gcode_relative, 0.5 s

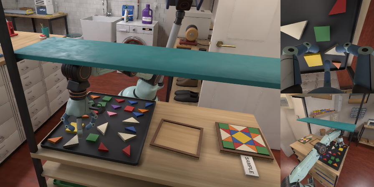R 190 -655 38, 2 -6 -100, -4 -100 6, 48, tips 0 -32 133, 28 16 133, -28 16 133. Base. Camera 776 -973 547, -59 66 -47, 73 69 4

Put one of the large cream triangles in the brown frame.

G91 G1 X-0.3 Y-26.6 Z-5.7 A-3.9 B-2.0 C-7.5 S47.5
